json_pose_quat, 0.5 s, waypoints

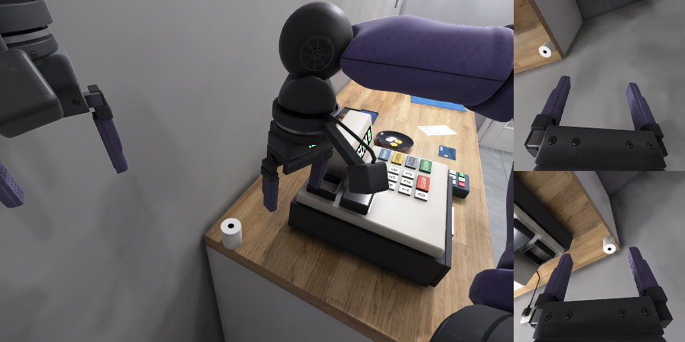R 279 -235 296, 3 -1 -100, 1 100 -1, 68. L 328 -14 391, 0 0 -100, 0 100 0, 68. Camera 98 -51 525, 65 -44 -62, -56 -83 0
{"right": {"position": [0.279, -0.235, 0.296], "rotation": [0.013, 0.006, 1.000, -0.003], "gripper": 0.068}, "left": {"position": [0.328, -0.014, 0.391], "rotation": [0.001, 0.001, -1.000, -0.002], "gripper": 0.068}}

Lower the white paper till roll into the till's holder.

{"right": {"position": [0.409, -0.222, 0.143], "rotation": [0.075, 0.024, 0.997, -0.002]}, "left": {"position": [0.328, -0.013, 0.391], "rotation": [0.001, 0.001, -1.000, -0.001]}}
